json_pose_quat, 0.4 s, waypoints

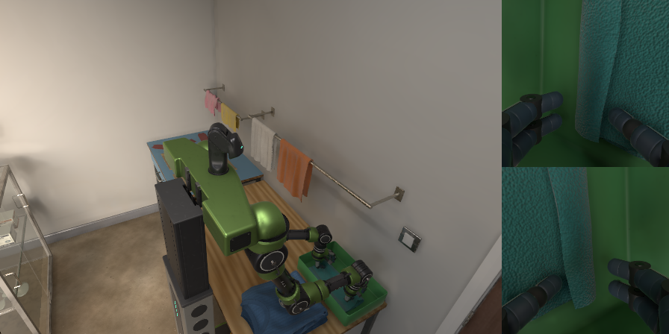R 636 -251 49, 53 8 -84, 84 -1 53, 43, tips 0 -31 145, 12 30 147, -12 29 147. L 637 -39 49, 53 -9 -84, -84 2 -53, 43, tips 0 30 146, 12 -29 147, -12 -30 146. Base. Camera -287 -760 1349, 43 73 -54, 87 -49 3
{"right": {"position": [0.636, -0.251, 0.049], "rotation": [0.168, 0.675, 0.682, 0.226], "gripper": 0.043, "thumb": [0.000, -0.031, 0.145], "index": [0.012, 0.030, 0.147], "middle": [-0.012, 0.029, 0.147]}, "left": {"position": [0.637, -0.039, 0.049], "rotation": [0.166, -0.663, 0.694, -0.227], "gripper": 0.043, "thumb": [0.000, 0.030, 0.146], "index": [0.012, -0.029, 0.147], "middle": [-0.012, -0.030, 0.146]}, "base": [0.000, 0.000, 0.000]}

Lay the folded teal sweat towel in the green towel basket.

{"right": {"position": [0.641, -0.251, 0.061], "rotation": [0.188, 0.666, 0.680, 0.243], "gripper": 0.044, "thumb": [0.000, -0.031, 0.146], "middle": [-0.012, 0.030, 0.147]}, "left": {"position": [0.645, -0.039, 0.062], "rotation": [0.184, -0.660, 0.685, -0.247], "gripper": 0.044, "thumb": [0.000, 0.031, 0.146]}}
